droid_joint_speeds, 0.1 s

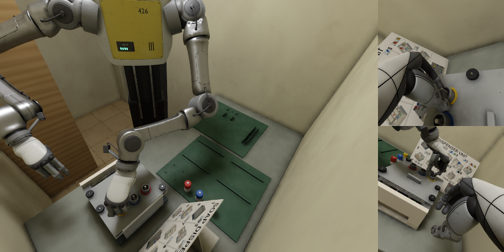R joints 9 73 -43 124 50 -26 18, 494 -301 185, 5 22 -98, 78 60 17, 33, tips 15 26 134, 25 76 135, 6 75 135, -11 43 71. L joints 41 11 -62 84 7 -66 57, 644 -93 143, 8 -3 -100, -94 34 -9, 0, tips 18 -41 122, 19 -59 124, 7 -48 68, -11 -46 60. Torso joints 927. Base. Camera 923 49 752, -72 18 -67, 19 98 6

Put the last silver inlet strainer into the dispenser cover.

[0.00, 0.00, 0.00, 0.00, 0.00, 0.00, 0.00, 0.68, 0.000, 0.000, 0.000, 0.000, 0.000, 0.000, 0.000, 0.000, 0.000, 0.000, 0.000, 0.000, -0.01, 0.00, -0.01, -0.04, -0.01, 0.05, 0.00, 1.00, 0.000, 0.000, 0.000, 0.000, 0.000, 0.000, 0.000, 0.000, 0.000, 0.000, 0.000, 0.000, 0.000, 0.000, 0.000, 0.00]
